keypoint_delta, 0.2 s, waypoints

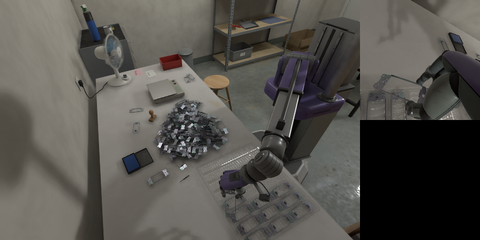R 133 717 324, 7 100 -3, -98 7 18, 17, tips 15 19 122, 16 68 123, 7 33 78, -8 30 70, -17 30 63. Base. Camera 819, -6 68 73, 100 9 0

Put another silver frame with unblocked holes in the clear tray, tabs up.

R565509525474499476510498485t500505499i500496500m500500500r500500500l501500501 B500500500
